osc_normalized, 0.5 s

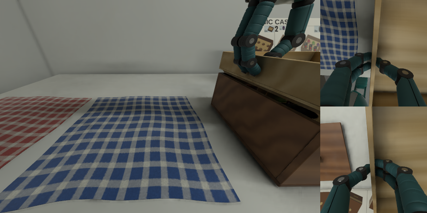R 410 -415 949, -1 -1 -100, -2 100 -1, 2, tips 0 -11 145, 12 8 145, -12 8 146. L 409 -175 949, 0 0 -100, 2 -100 0, 2, tips 0 9 145, 12 -10 147, -12 -10 146. Base. Head 0 30. Camera 193 0 988, 87 0 -50, 0 -100 0

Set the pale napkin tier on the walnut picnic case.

[0.000, 0.001, -0.030, 0.000, 0.000, 0.000, 1.00, 0.000, 0.000, 0.000, 0.000, 0.000, 0.000, 0.000, 0.000, 0.000, 0.003, 0.001, -0.036, 0.000, 0.000, 0.000, 1.00, 0.000, 0.000, 0.000, 0.000, 0.000, 0.000, 0.000, 0.000, 0.000, 0.000, 0.000, 0.000, 0.000, 0.000]
